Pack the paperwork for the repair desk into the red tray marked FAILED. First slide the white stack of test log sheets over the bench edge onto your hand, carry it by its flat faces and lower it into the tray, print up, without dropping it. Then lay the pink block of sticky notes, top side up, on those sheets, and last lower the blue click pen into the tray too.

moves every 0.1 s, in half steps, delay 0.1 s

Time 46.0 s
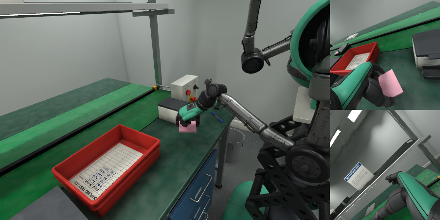C529 R525476435411507454454493588096t515488623i521606624m504606625r487607622l472604602e598556456 L513609407499598522600502496049t515497625i515411626m506455563r490457556l478458551e589590331

L407472441501462502500
L407474441499464502500
L407478441499464502500
L406482439500462500500
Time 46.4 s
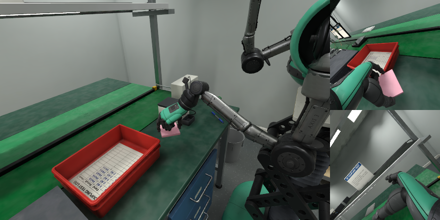C529 R525476435411507454454493588096t515488623i521606624m504606625r487607622l472604602e598556456 L492604394492597521597503523049t515497625i515411626m506455563r490457556l478458551e581590336

L406484439500462500500
L406486439500462500500
L406488439500462500500
L406490437500464500500
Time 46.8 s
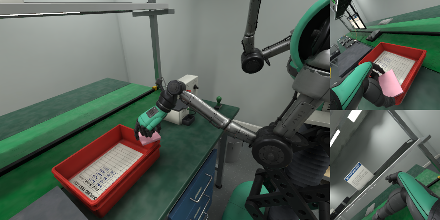C529 R525476435411507454454493588096t515488623i521606624m504606625r487607622l472604602e598556456 L472601381487597519587502549049t515497625i515411626m506455563r489457556l478458551e568588341

L406492437500464500500
L406496439500464500500
L407504441500466500500
L412518444500470500500
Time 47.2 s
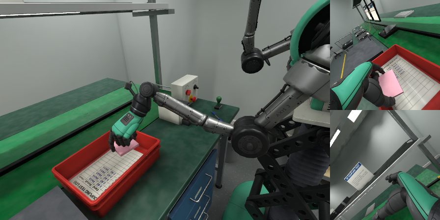C529 R525476435411507454454493588096t515488623i521606624m504606625r487607622l472604602e598556456 L451600368484597516571500571049t515497625i515411626m506455563r489457556l478458551e554581346

L419532446499476502500e447460519
L431550455499482502500e457464518
L449566466499488502500e467468517
L466574476499492502500e477476515
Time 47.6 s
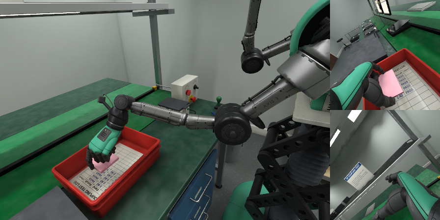C529 R525476435411507454454493588096t515488623i521606624m504606625r487607622l472604602e598556456 L434609357482597513558499582049t515497625i515411626m506455563r489457556l478458551e541572350

L480578489
L492572494
L498560499
L502544499
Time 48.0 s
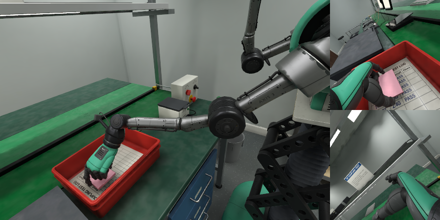C529 R525476435411507454454493588096t515488623i521606624m504606625r487607622l472604602e598556456 L430624354482597513556500583049t515497625i515411626m506455563r489457556l478458551e537568351

L502526499t502487500i500513500
L500514500
L500506500
hold
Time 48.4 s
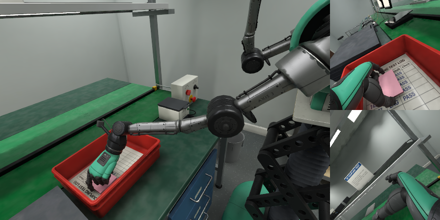C529 R525476435411507454454493588096t515488623i521606624m504606625r487607622l472604602e598556456 L430630354481597513556500583049t516497625i515411626m506455563r489457556l478458551e536566351

hold
L500500500t500488500i501511500
L500498500t500495500i500505500
Lt500501500i500499500
L500496500
Lt500502500i500498500
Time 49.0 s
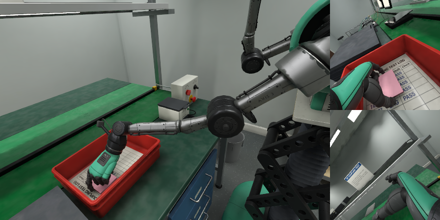C529 R525476435411507454454493588096t515488623i521606624m504606625r487607622l472604602e598556456 L430630354481597512556500583051t516498625i515410626m506455563r489457556l478458551e536567351

Lt500502500i500498500
L500494500t500504500i500496500
L500490500t499507500i500492500m500501505r500502504l500501504
L500482500t499506500i500493500m500502507r500501503l500501503
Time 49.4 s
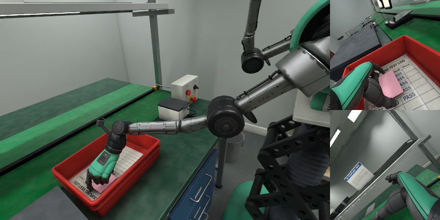C529 R525476435411507454454493588096t515488623i521606624m504606625r487607622l472604602e598556456 L430629354481597513556500583056t516502625i515406626m506455563r490457556l478458551e536567351

L502476499i500495500m500502508r500502507l501502506
L500474500m500500506r500501504l501500503
L500476500m500499504r500500504l500500503
L500480500r500500502l500500502
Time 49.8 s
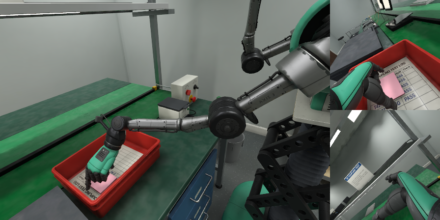C529 R525476435411507454454493588096t515488623i521606624m504606625r487607622l472604602e598556456 L430624354481597513556500583063t515507624i515401626m506457572r490459563l478460557e537568351

L500488500r500500502
L500494500m500500501
Lr500500502l501500501
hold
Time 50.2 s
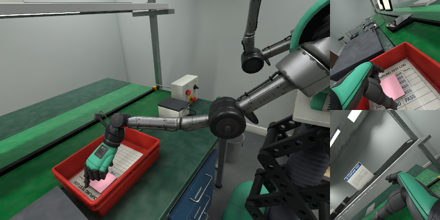C529 R525476435411507454454493588096t515488623i521606624m504606625r487607622l472604602e598556456 L430621354481597513556500583063t515507624i515401626m506457574r490459565l478460559e537568352

Lr500501501
L502498501t500498500i501500500l500501501
R504500507500502500500e503498512 L503488503t500492500i500505500
R506500515500504500500e509496525 L506474507t500489499i500509500
R512498530500506500500e516494537 L516456512t500489495i500506499
R518498541501508502500e524490549 L524442520t500490489
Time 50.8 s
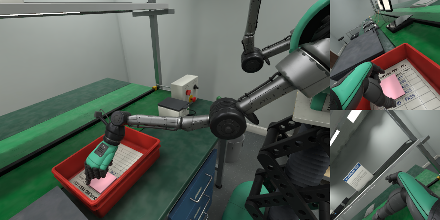C529 R526477436411507455455493589096t515488623i521606624m504606625r487607622l472604602e599556458 L431619355481597513556500583053t515500625i515407627m506457574r490460566l478461560e538569352

R521498552500510500500e535486565 L538436531t501489483i500505490
R523500560500512500500e544480571 L551436542t501491487i500510484
R525498561500514500500e547482564 L564448553500504500500t501489492i501510483
R525500561500514500500e539492543 L575466560500508500500t500490497i501509490
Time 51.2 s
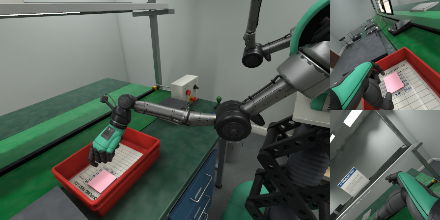C529 R530476447408506462462493592096t515488623i521606624m504606625r487607622l472604602e606552471 L439606361480597513556500583033t517485609i515418618m506456574r490460566l478461560e545573355

R523500562500512500500e530502527 L580484565500510500500t500494499i501510497e560534514
R521500561500512500500e526506520 L583496568501512502500i500503499e562534508
R521500561500514500500 L586504570501514502500i500505500e559532490
R523498560500514500500 L588508569501514502500i500502500e551528473
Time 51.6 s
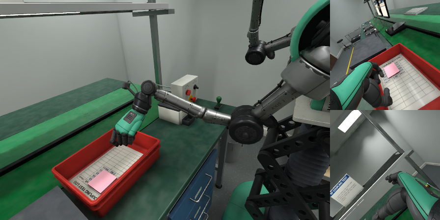C529 R535476461404506471471493595096t515488623i521606624m504606625r487607622l472604602e614552478 L456601375480597514562501579019t517477606i517429608m506456574r490460566l478461560e558581358

R521498554500512500500 L590510570501516502500e548524472
R517500545500510500500 L588512571502516501500i500501499e543520474
R513500534500508500500 L588512571502516501500t501497499i501504498m500500498r500500498l501499498e539516475
R508500521 L588516569502516499500t500499500i500501500m500499500r501500500l501500500e542514486
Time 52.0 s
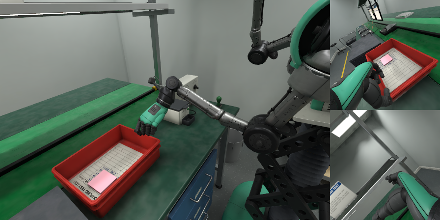C529 R539476473402506480479493598096t515488623i521606624m504606625r487607622l472604602e619553481 L475603390479596517570502572018t517477607i517430608m506456574r490460566l478461560e569586353

R503500510500502500500 L588516571502516501500t500497499i500503499m500500499r500500499l501500499e536510488
L588518571502516501500t500500501i500498501m500500501r500500501l500500501e527508484
L588518569501516502500e529506492
L588520569502516501500e523504494
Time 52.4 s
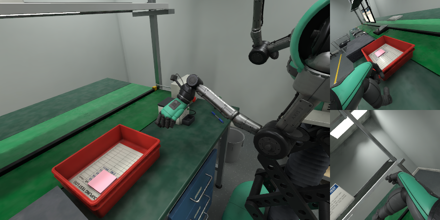C529 R540476476402506482481493598096t515488623i521606624m504606625r487607622l472604602e620553482 L494606405480596521578502563014t517474606i517433607m506456573r490460565l479461559e576588349

L586520570502514501500t500501500e513502494
L585522568502514499500e517502502
L585522568502516499500e512502507
L585520568502516501500e506500507
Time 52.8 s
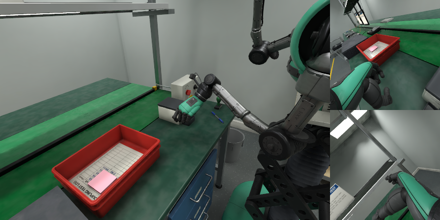C529 R540476476402506482481493598096t515488623i521606624m504606625r487607622l472604602e620553482 L513610420482595524584502554017t517475607i517431608m506456574r490460566l479461560e581589349

L585522568502514501500e501498510
L585522568504514501500e494496516
L585522568502516501500e489496520
L585524568502516499500e480492526
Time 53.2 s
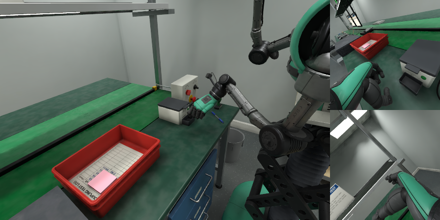C529 R540476476402506482481493598096t515488623i521606624m504606625r487607622l472604602e620553482 L532615435483594528589503545017t517475607i517431608m506456574r490460566l479461560e581589351

L583524568504516499500e472488535
L581522567504514501500e470484542
L577526562502514501500e472480547
L569530554502512499500e476478548
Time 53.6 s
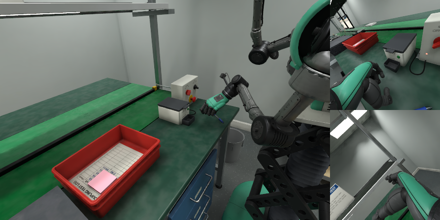C529 R540476476402506482481493598096t515488623i521606624m504606625r487607622l472604602e620553482 L551620450485594532594503535017t517475607i517431608m506456574r490460566l479461560e576586359

L551532542502510499500e484480540
L535530528502508499500e490486530
L519524516e492490517
L505520505e492494508
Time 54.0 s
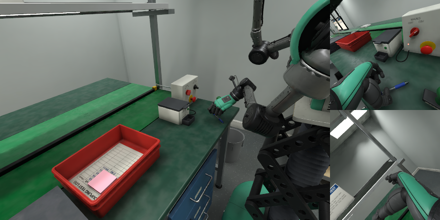C529 R540476476402506482481493598096t515488623i521606624m504606625r487607622l472604602e620553482 L563627460487593534596504527017t517475607i517431608m506456574r490460566l479461560e573582368

hold
L500502500
L500500500
hold
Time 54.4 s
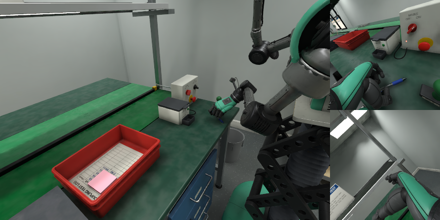C529 R540476476402506482481493598096t515488623i521606624m504606625r487607622l472604602e620553482 L564630461488593534596503527017t517475607i517431608m506456574r490460566l479461560e572581369

L500500500
L501504502
L501510504e491496507
L499516504500502500500e488492510
L497518505e490494509
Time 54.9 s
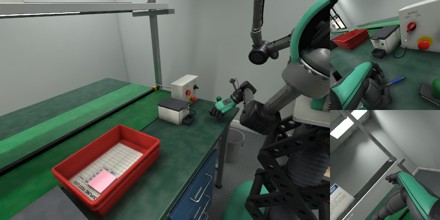C529 R540476476402506482481493598096t515488623i521606624m504606625r487607622l472604602e620553482 L564632461488593534596503526017t517475607i517431608m506456574r490460566l479461560e571581370

L499518504500502500500e498496507
L501516504
L501510502
L502506499
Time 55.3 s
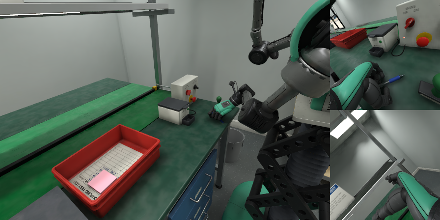C529 R540476476402506482481493598096t515488623i521606624m504606625r487607622l472604602e620553482 L564635462488593534597503525017t517475607i517431608m506456574r490460566l479461560e570580371

hold
L500502500
hold
L500502500
Lt500498500i500503500
L500500500t500495500i500505500
L500498500
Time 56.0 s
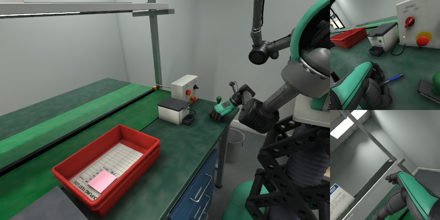C529 R540476476402506482481493598096t515488623i521606624m504606625r487607622l472604602e620553482 L564636462489593534597503525015t517474606i517432608m506456574r490460566l479461560e571580371

Li500505500
Li500505500
L500498500t500499500i500505500
Lt500498500i500505500
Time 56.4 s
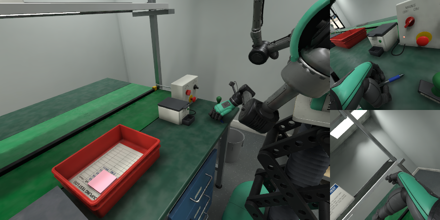C529 R540476476402506482481493598096t515488623i521606624m504606625r487607622l472604602e620553482 L564636462488593534597503525007t517470606i518438608m506456574r490460566l479461560e571580371

L500498500t500497500i500505500
Lt500496500i500505500
Lt500496500i500505500
Li501505500
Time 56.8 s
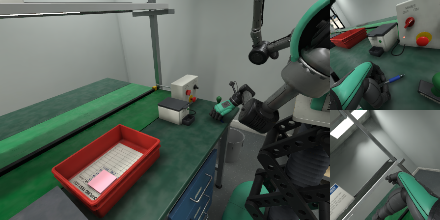C529 R540476476402506482481493598096t515488623i521606624m504606625r487607622l472604602e620553482 L564635462488593534597503525001t517466606i518444608m506456574r490460566l479461560e571580371

Lt500501500i500501499
Lt501499498i501503497m500500499r500500499l500500499
Lt501496497i501505496m500500497r500500497l501500497
Lt501494497
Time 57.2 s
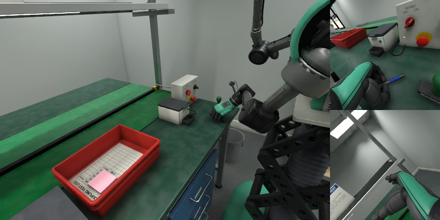C529 R540476476402506482481493598096t515488623i521606624m504606625r487607622l472604602e620553482 L564635462488593534597503525000t518466606i519445608m506456573r490460566l478461559e571580371

Lt500494498i501506498m500500497r500500497
L500498500i501506497m500500497r500500497l501500497
L500494500i501507497m500500497
L500488500t500494497m500500497r500500497
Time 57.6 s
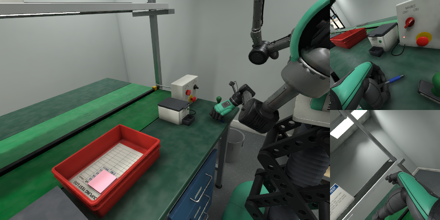C529 R540476476402506482481493598096t515488623i521606624m504606625r487607622l472604602e620553482 L564635462488593534597503525000t518466606i519445608m506456569r490460562l479461556e571580371

L500480500m500500497r500500497l500500498
L500472500
L500462500m500500497r500499498l500499498
L500456500
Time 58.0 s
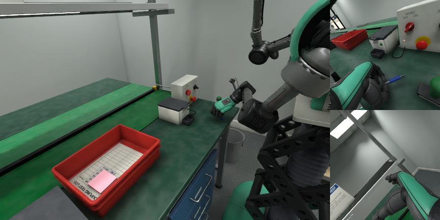C529 R540476476402506482481493598096t515488623i521606624m504606625r487607622l472604602e620553482 L564630462488593534597503525000t518466606i519446608m506456566r490460559l479461553e570580371

L500472500e488496503
L500490500m500499498r500499499l500499499
hold
hold
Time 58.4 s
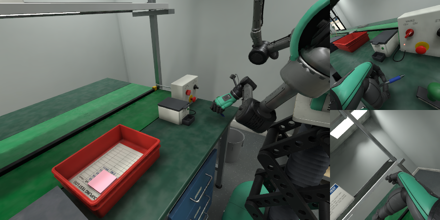C529 R540476476402506482481493598096t515488623i521606624m504606625r487607622l472604602e620553482 L564625462488593534597503525000t518466606i519446608m506456563r490459557l479459552e568580371

L491494490r499499499l500499499
L480488481
L466482466502502501500e483514453
L451474451504504501500e489524430
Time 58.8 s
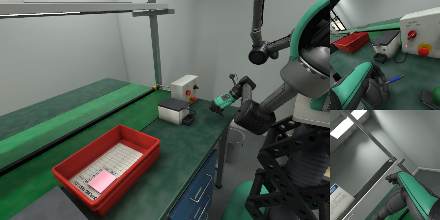C529 R540476476402506482481493598096t515488623i521606624m504606625r487607622l472604602e620553482 L561624459488593534597503525000t518466606i519446608m506455563r490458556l478458551e566580369

L439468436506504500500e497528414
L430464428e505526407
L424462428505502503500e502518410
L420464429505504503500e506512415
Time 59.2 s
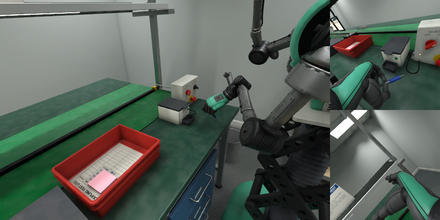C529 R540476476402506482481493598096t515488623i521606624m504606625r487607622l472604602e620553482 L547616446489592538597502523000t518466606i519446608m506455563r490458556l478458551e565585352

L419468431505504503500e520510422
L417470432e531508433
L413472433502500501500e536506449
L412476435e535506463
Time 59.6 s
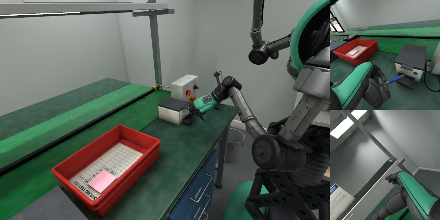C529 R540476476402506482481493598096t515488623i521606624m504606625r487607622l472604602e620553482 L529609431488590541598503521000t518466606i519446608m506455563r490458556l478458551e569588335

L408480438e536508480
L407484441e528506494
L405486443e511502501
L403488448498498501500e513504523
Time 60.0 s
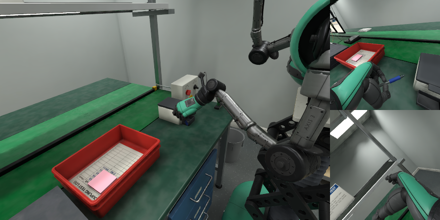C529 R540476476402506482481493598096t515488623i521606624m504606625r487607622l472604602e620553482 L508605417488590541598504521000t518466606i519446609m506455563r490458556l478458551e575589330

L401490451498498499500e533508566
L401492451e538506599
L402496453498498499500e520496611
L400498455496498499500e492484606
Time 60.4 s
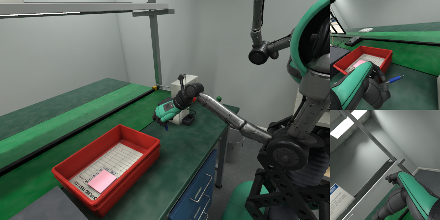C529 R540476476402506482481493598096t515488623i521606624m504606625r487607622l472604602e620553482 L486603406489591540598503522000t518466606i519446609m506455563r490458556l478458551e580590341

L398498456496498499500e467474592
L399500457496496499500e448470575
L401502457496496501500e436468555
L403506456496498501500e430466538
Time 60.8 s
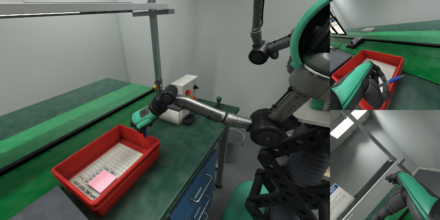C529 R540476476402506482481493598096t515488623i521606624m504606625r487607622l472604602e620553482 L464603395489592537597502523000t518466606i519446609m506455563r490458556l478458551e574585361

L407518457496498501500e430464526
L416532459e436466516
L430550463498498501500e446470509
L446562469e457476504
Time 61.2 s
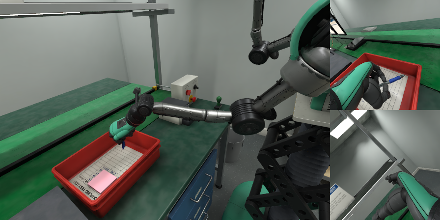C529 R540476476402506482481493598096t515488623i521606624m504606625r487607622l472604602e620553482 L445609385489593535597502524000t518466606i519446609m506455563r490458556l478458551e559578367

L464572481e470484498
L479574491e479490493
L491570498e488496493
L498560501e492498494
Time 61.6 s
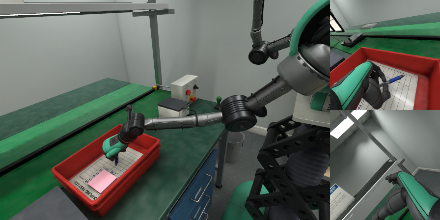C529 R540476476402506482481493598096t515488623i521606624m504606625r487607622l472604602e620553482 L438625381490593534597502524000t518466606i519446609m506455563r490458556l478458551e551574366

L501544502e494500493
L501526502e496498495
L501516502
L501506502
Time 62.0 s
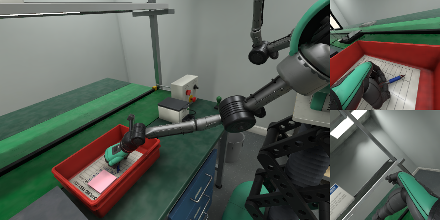C529 R540476476402506482481493598096t515488623i521606624m504606625r487607622l472604602e620553482 L438634381489593534597503525000t518466606i519446608m506455563r490458556l478458551e550574364

L502506501
L501506502
hold
hold
L501502502t500496498i501505497r500499500
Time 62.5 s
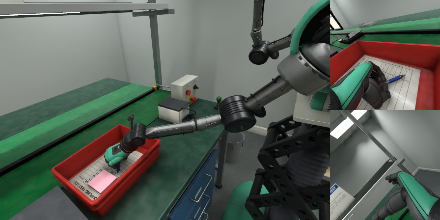C529 R540476476402506482481493598096t515488623i521606624m504606625r487607622l472604602e620553482 L438634381488593534597503525000t518465606i519446608m506455563r490458556l478458551e550574364

L501498502t500499499i500502499
Lt500501500i500499500r500501500
L501498502t500502500i500499500r500501500
Lt500503500i500498500
L500498500t500503501i500498500
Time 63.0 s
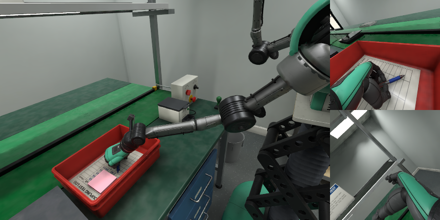C529 R540476476402506482481493598096t515488623i521606624m504606625r487607622l472604602e620553482 L438634381489593534597503525001t518466606i519445608m506455563r490458556l478458551e550574364

L500492500t500506501i499493500m500500502r500500501l500501501
L500486500t499510500i498487499m500501506r500502503
L502472499t499513501i498483499m500502507r500501506l501502505
L501456498t497513505i497482502m500501507l501501504
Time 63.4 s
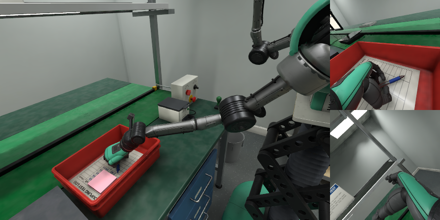C529 R540476476402506482481493598096t515488623i521606624m504606625r487607622l472604602e620553482 L438632381489593534597503525012t517473607i518437608m506456565r490459557l478459552e550574365

L505436496t497515513i498483511m500500506r500500503l501502504
L507420494t499516516i499486517r500500502l501502503
L507406494t503520512i500485514r500500502l500501503
L507398494t503520504i500487506r500500502l500500502e501498504
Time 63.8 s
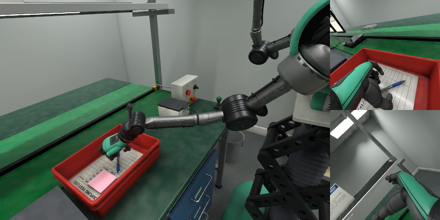C529 R540476476402506482481493598096t515488623i521606624m504606625r487607622l472604602e620553482 L439619381489593534597503525041t514492619i515414619m506457573r490460563l479461557e553574367

L509396493t500514499i500488500r500500502e498498499
L510398493i500490498r500500502l500499501e491496498
L509406493e485492498
L505420496t499501500e483490498
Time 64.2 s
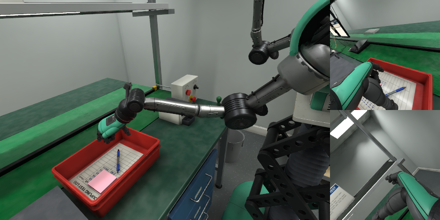C529 R540476476402506482481493598096t515488623i521606624m504606625r487607622l472604602e620553482 L441597379488593534597503525069t516511623i515398624m506456574r490460565l479461559e552573368

L503442497e485490498
L503464497
L501482498
hold
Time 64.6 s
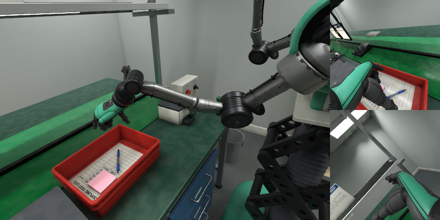C529 R540476476402506482481493598096t515488623i521606624m504606625r487607622l472604602e620553482 L442584379489593534597503525072t515513623i515395624m506456574r490460566l478461559e550572368

hold
hold
hold
hold
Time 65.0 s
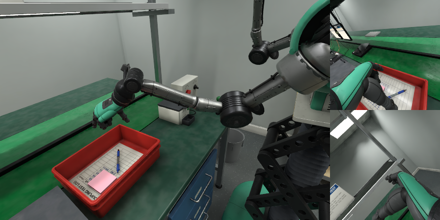C529 R540476476402506482481493598096t515488623i521606624m504606625r487607622l472604602e620553482 L442584379489593534597503525072t515512623i515395624m506456574r490460566l478461559e550572368

hold
hold
hold
hold
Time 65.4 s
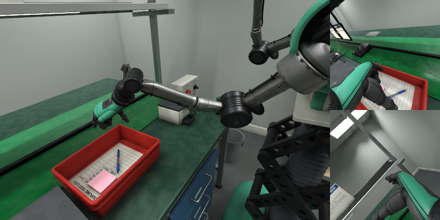C529 R540476476402506482481493598096t515488623i521606624m504606625r487607622l472604602e620553482 L442584379489593534597503525072t515512623i515395624m506456574r490460566l478461559e550572368

done
